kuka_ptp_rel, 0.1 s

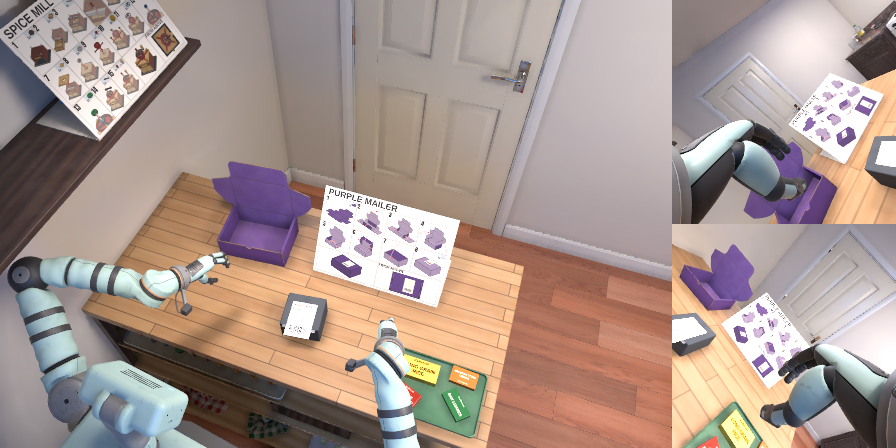R joints 57 90 -15 106 118 -89 43, 488 -343 1230, 17 5 -98, 94 30 17, 41, tips 12 12 104, 17 66 105, 4 65 105. L joints 125 80 -96 132 69 -64 103, 487 132 1210, 45 -12 -88, -85 23 -47, 36, tips 13 -15 104, 17 -64 105, 4 -64 105. Torso joints 269. Base. Camera -77 -545 2446, 54 30 -79, 46 -89 -3

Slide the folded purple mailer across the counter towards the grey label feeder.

R: PTP_REL {A1 -0.66, A2 0.55, A3 -0.45, A4 0.29, A5 -0.57, A6 0.18, A7 1.21}
R: GRIP(41.3)
R: SET_middle({middle_x 0.5, middle_y 1.5, middle_z 0.0})
L: PTP_REL {A1 -1.12, A2 -0.63, A3 -0.39, A4 -1.16, A5 -0.73, A6 -0.01, A7 0.36}
L: GRIP(35.4)
L: SET_thumb({thumb_x -0.3, thumb_y -1.0, thumb_z -0.5})
